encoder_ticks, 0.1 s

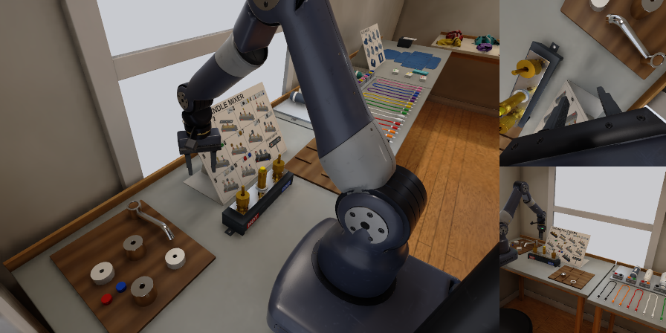R joints 6 43 87 0 50 34, 523 -45 161, 0 0 -100, 64 77 0, 55. Torso joints 584. Base. Camera 56 388 655, 45 -65 -61, -81 -59 3
2113,2540,3038,2051,2615,2435,55,584,0,0,2048

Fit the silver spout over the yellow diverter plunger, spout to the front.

2053,2591,2960,2050,2643,2392,55,584,0,0,2048
